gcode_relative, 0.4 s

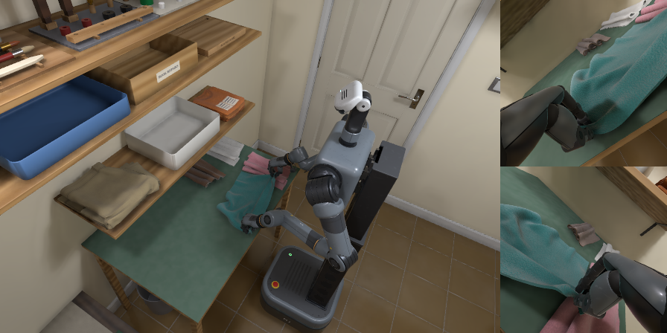R 377 -173 90, 6 0 -100, 99 15 6, 2, tips 18 30 123, 24 48 124, 6 48 125, -13 47 121. L 342 163 18, 6 0 -100, -100 2 -6, 1, tips 17 -29 123, 23 -47 124, 6 -46 124, -13 -47 121. Base. Camera -8 998 1365, 29 -64 -71, -88 -47 7

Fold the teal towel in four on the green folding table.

T1 G91 G1 X7.2 Y5.9 Z18.6 A-0.4 B0.1 C-1.0 S0.0
T2 G91 G1 X12.6 Y10.6 Z51.7 A-0.5 B0.1 C0.0 S0.0
T2 M100 (thumb) 0.1 -1.2 -0.8
